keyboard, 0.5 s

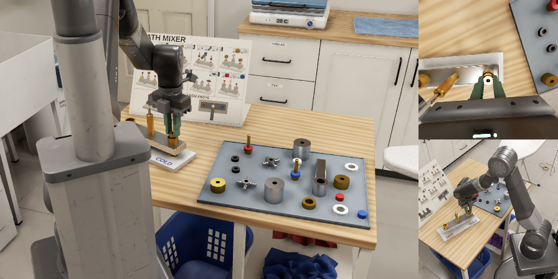R -111 638 1131, 0 100 0, 81 0 -59, 19. Base. Camera 737, 0 51 86, 100 0 0

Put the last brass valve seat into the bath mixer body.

> f6 x11
